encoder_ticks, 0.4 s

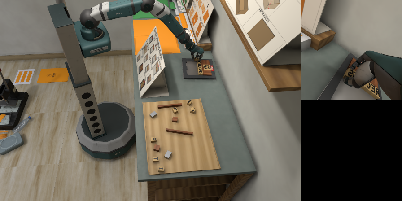R joints 19 70 71 0 10, 731 -207 49, 6 9 -99, 89 -46 1, 14, tips 16 27 124, 15 67 126, 6 45 63. Torso joints 786. Base. Camera -146 -1258 1172, 27 57 -77, 90 -43 0
2262,2849,2860,2047,2167,14,16,27,124,15,67,126,6,45,63,786,0,0,2048

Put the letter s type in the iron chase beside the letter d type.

2266,2862,2857,2030,2162,0,16,36,122,17,57,123,6,45,63,786,0,0,2048
